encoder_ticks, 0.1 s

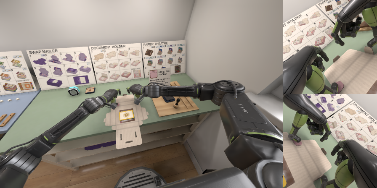R joints 81 39 -99 101 30 -34 60, 571 -54 838, 30 18 -94, 77 54 35, 39, tips 17 10 115, 15 84 116, 6 44 74, -10 40 66, -21 39 59. L joints 47 33 -59 98 27 -39 40, 583 44 822, 33 -31 -89, -81 38 -44, 41, tips 15 -8 113, 15 -84 116, 6 -44 74, -10 -40 66, -21 -39 60. Torso joints 342. Base. Head -12 44. Camera 102 -17 1315, 70 -15 -70, -21 -98 0
2966,2491,922,3195,2393,1665,2729,39,17,10,115,15,84,116,6,44,74,-10,40,66,-21,39,59,2583,2426,1379,3161,2357,1600,2505,41,15,-8,113,15,-84,116,6,-44,74,-10,-40,66,-21,-39,60,342,0,0,2048,1910,2549

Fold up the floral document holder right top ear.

2875,2495,1005,3201,2285,1648,2832,39,18,10,115,15,84,116,6,44,74,-10,40,66,-21,39,60,2576,2426,1378,3157,2350,1605,2507,49,15,0,113,15,-85,117,6,-44,74,-10,-39,66,-22,-39,60,342,0,0,2048,1911,2549
